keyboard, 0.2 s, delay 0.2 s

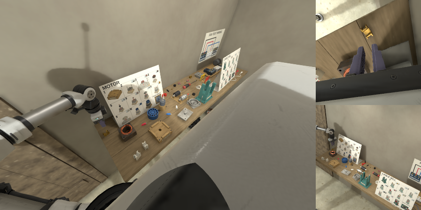R -319 502 367, 0 100 0, -50 0 87, 16. Base. Camera 608, 0 69 72, 100 0 0

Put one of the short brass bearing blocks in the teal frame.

> a2 f16 s1 q7 z19
